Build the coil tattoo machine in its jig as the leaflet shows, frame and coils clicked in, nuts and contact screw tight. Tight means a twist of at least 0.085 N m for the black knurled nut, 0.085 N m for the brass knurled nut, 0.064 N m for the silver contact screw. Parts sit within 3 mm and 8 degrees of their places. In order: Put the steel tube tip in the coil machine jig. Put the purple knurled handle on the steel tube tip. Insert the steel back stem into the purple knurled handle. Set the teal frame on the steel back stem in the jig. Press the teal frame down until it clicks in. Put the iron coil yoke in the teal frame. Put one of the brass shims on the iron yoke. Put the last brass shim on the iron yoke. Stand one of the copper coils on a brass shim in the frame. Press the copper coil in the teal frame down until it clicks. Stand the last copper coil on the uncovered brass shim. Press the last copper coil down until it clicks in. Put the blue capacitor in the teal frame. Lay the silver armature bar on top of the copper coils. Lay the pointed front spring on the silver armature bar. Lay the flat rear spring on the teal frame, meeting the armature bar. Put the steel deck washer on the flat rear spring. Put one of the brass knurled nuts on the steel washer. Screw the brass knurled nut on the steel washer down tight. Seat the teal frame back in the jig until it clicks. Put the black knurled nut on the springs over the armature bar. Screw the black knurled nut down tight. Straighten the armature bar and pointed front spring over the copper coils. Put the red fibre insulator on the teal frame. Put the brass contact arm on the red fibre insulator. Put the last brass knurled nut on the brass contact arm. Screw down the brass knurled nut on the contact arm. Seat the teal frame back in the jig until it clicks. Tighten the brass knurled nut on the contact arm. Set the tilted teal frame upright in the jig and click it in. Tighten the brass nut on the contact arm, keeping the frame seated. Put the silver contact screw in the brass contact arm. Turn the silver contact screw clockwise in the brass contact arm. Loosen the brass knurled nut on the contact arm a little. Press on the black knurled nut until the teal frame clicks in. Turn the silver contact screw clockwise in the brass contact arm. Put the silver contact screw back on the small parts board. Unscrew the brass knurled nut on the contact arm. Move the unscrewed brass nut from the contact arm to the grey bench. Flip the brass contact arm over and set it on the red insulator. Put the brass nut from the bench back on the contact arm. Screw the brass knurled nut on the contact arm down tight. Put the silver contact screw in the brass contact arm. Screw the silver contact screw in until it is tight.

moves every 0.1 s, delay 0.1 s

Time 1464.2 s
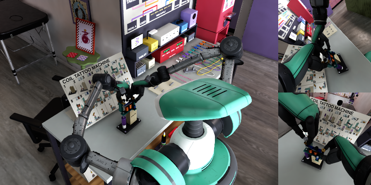C541 R491722498470590468423497564003t515534624i516559625m506545563r490543556l478542551e601643496 L477710483503600502438503422009t512469624i519436626m506455569r490458562l478459555e441683387

Lt505496499i496505499
Lt502490498i500510498
Lt501489498i502511498
Lt498491498
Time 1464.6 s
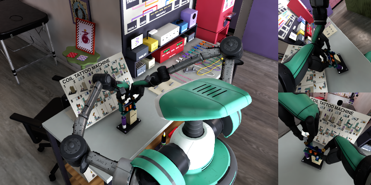C541 R491722498470590468423497564003t515534624i516559625m506545563r490543556l478542551e601643496 L477710483503600502438503422004t517466624i515439626m506455569r490458562l478459555e441683387

hold
Lt497491498i502510497
Li504510497
Lt498490498
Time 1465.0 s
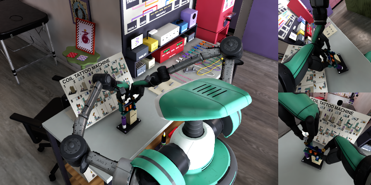C541 R491722498470590468423497564003t515534624i516559625m506545563r490543556l478542551e601643496 L477710483503600502438503422003t513465624i517440626m506455569r490458562l478459555e441683387

Lt498489498i504511497
Lt499489498
Lt500489498i501510497
Li500510497
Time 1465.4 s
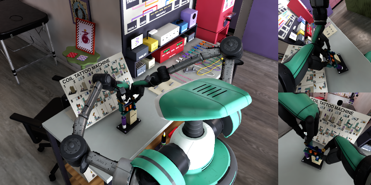C541 R491722498470590468423497564003t515534624i516559625m506545563r490543556l478542551e601643496 L477710483503600502438503422000t507462624i523443626m506455569r490458562l478459555e441683387

Lt498500500i503500500
Lt497503500i505497500
hold
Lt501505500i499495500
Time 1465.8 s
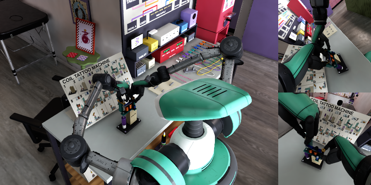C541 R491722498470590468423497564003t515534624i516559625m506545563r490543556l478542551e601643496 L477710483503600502438503422000t504463624i527443625m506455569r490458562l478459555e441683387

Lt507506500i493494500
Lt512506500i489494500
Lt511503500i490497500
Lt506498500i494502500
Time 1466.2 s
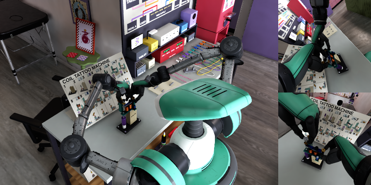C541 R491722498470590468423497564003t515534624i516559625m506545563r490543556l478542551e601643496 L477710483503600502438503422009t512469624i519436626m506455569r490458562l478459555e441683387

Lt503493499i499508499
Lt501489498i501512498
Lt499491498
Li501509498
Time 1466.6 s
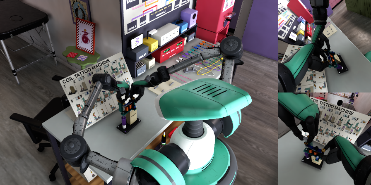C541 R491722498470590468423497564003t515534624i516559625m506545563r490543556l478542551e601643496 L477710483503600502438503422004t516466624i516440626m506455569r490458562l478459555e441683387

hold
Lt499491498
Li502509498
Li502509497
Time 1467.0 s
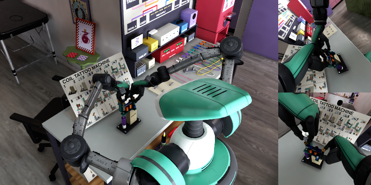C541 R491722498470590468423497564003t515534624i516559625m506545563r490543556l478542551e601643496 L477710483503600502438503422003t515466624i516440626m506455569r490458562l478459555e441683387

Lt499491497i502510497
Li502509497
Li502509497
Lt501500500i501500500
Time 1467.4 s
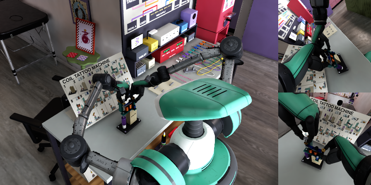C541 R491722498470590468423497564003t515534624i516559625m506545563r490543556l478542551e601643496 L477710483503600502438503422003t513465624i517440626m506455569r490458562l478459555e441683387

Lt500503500i501497500
Lt500504500i501496500
Lt500503500i500497500
Lt502502500i498498500
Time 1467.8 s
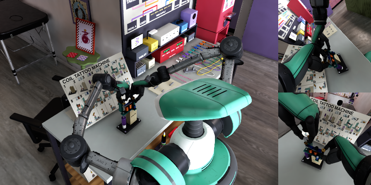C541 R491722498470590468423497564003t515534624i516559625m506545563r490543556l478542551e601643496 L477710483503600502438503422009t512469624i519436626m506455569r490458562l478459555e441683387

Lt504501500i497499500
Lt504501500i497499500
Lt503498500i499502500
Lt501494499i500506499
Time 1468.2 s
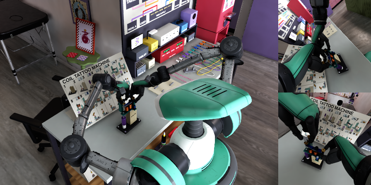C541 R491722498470590468423497564003t515534624i516559625m506545563r490543556l478542551e601643496 L477710483503600502438503422010t517470624i515435626m506455569r490458562l478459555e441683387

Lt500489498i501511498
Lt500489498i501511498
Lt498491498
hold
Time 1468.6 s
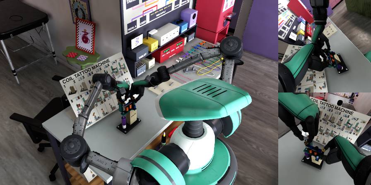C541 R491722498470590468423497564003t515534624i516559625m506545563r490543556l478542551e601643496 L477710483503600502438503422003t517465624i515440626m506455569r490458562l478459555e441683387

hold
hold
Li502509497
hold
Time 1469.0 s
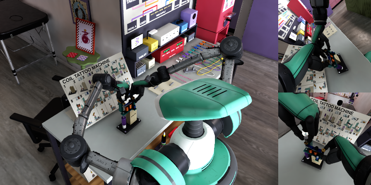C541 R491722498470590468423497564003t515534624i516559625m506545563r490543556l478542551e601643496 L478710483503600502438503422003t515465624i515440626m506455569r490458562l478459555e441683387

hold
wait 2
Lt501495498i500505498
Lt501501499i500498499
Lt501505500i500495500
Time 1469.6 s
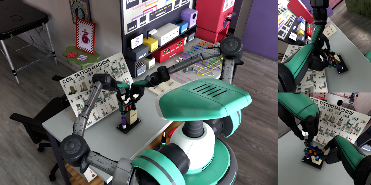C541 R491722498470590468423497564003t515534624i516559625m506545563r490543556l478542551e601643496 L478710483503600502438503422003t515466624i516440626m506455569r490458562l478459555e441683387

hold
hold
hold
hold
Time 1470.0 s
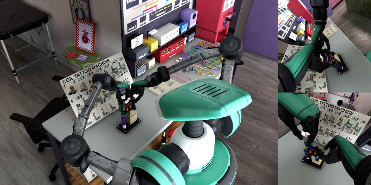C541 R491722498470590468423497564003t515534624i516559625m506545563r490543556l478542551e601643496 L477710483503600502438503422010t516470624i516436626m506455569r490458562l478459555e441683387

hold
Lm500500502r500500502l500501502
Li499500499l501502503
Lm500500502r500500502l500501502
Lt500496500i500505500m500502504r500502503l501501502
L500499500i500503500
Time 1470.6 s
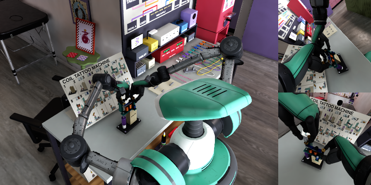C541 R491722498470590468423497564003t515534624i516559625m506545563r490543556l478542551e601643496 L477710483503600502438503422010t516470624i516436625m506455571r490458564l478460558e441683387

L500498500i500504500
Li500501500
Lt500497499i501504499m500500499
Lt500493498i501509498m500500497r500500497l500499498
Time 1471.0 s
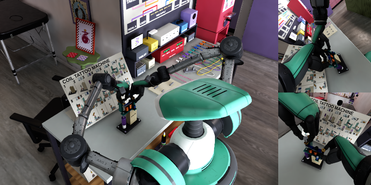C541 R491722498470590468423497564003t515534624i516559625m506545563r490543556l478542551e601643496 L477710483503600502438503422005t516468624i516439626m506457575r490460566l479461559e441683387

Lt500491498i501510497l501500497
Lt501491497i501510497m500500497r500500497l501500497
Lt501490497m500500497r500500497l501500498
Lm500500497r500500497l500500498
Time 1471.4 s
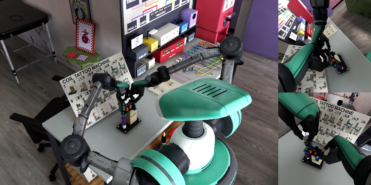C541 R491722498470590468423497564003t515534624i516559625m506545563r490543556l478542551e601643496 L477710483503600502438503422003t515467624i516441625m507457571r490460563l479461556e441683387

Lm500500497r500500497l500500498
hold
Lm500500497r500499497l500499498
hold
Lm500500497r500499498l500499498
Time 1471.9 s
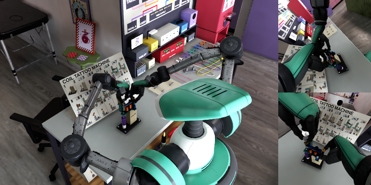C541 R491722498470590468423497564003t515534624i516559625m506545563r490543556l478542551e601643496 L477710483503600502438503422003t515467624i516441625m507457567r490460559l479460554e441683387

L500499499
L500498499m500499498r500499499l500499499
hold
L500498500
